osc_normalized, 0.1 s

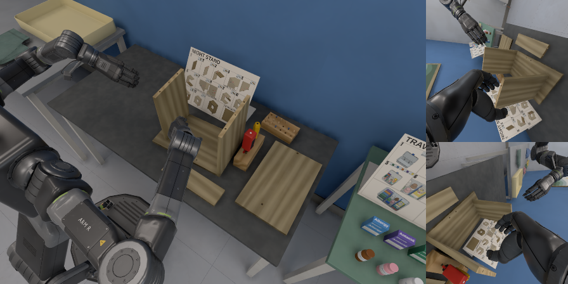R 398 -346 362, 70 -8 -71, -1 99 -12, 56, tips 15 11 124, 21 82 125, 4 82 125, -12 82 122, -28 84 109. L 454 10 394, 62 -3 -78, 10 99 4, 56, tips 15 -11 124, 21 -82 125, 4 -82 125, -13 -83 121, -28 -85 110. Base. Camera 30 -693 1050, 46 32 -83, 57 -82 0

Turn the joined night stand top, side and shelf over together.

[0.000, 0.000, 0.000, 0.000, 0.000, 0.000, -0.17, 0.000, 0.000, 0.000, 0.000, 0.000, 0.000, 0.000, 0.000, 0.000, 0.000, 0.000, 0.000, 0.000, 0.000, 0.000, 0.000, 0.000, 0.000, 0.000, 0.000, 0.000, -0.17, 0.000, 0.000, 0.000, 0.000, 0.000, 0.000, 0.000, 0.000, 0.000, 0.000, 0.000, 0.000, 0.000, 0.000, 0.000, -0.120, -0.131, 0.050]
